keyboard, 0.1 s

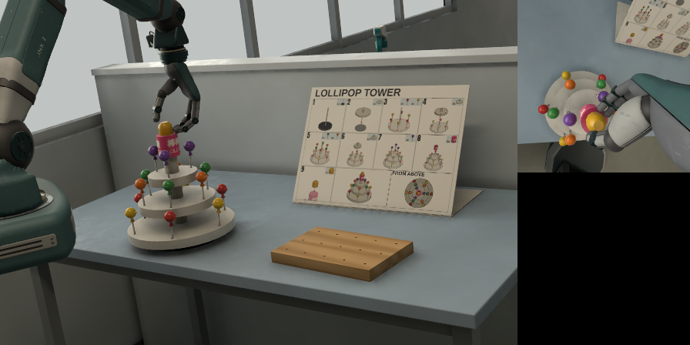R -250 324 1752, -58 80 -18, 76 60 23, 36, tips 15 21 124, 21 72 125, 4 73 125. Base. Camera 598, -3 26 97, 99 13 0

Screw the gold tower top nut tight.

> r1 i1 q2 z2 thumb 0 1 1
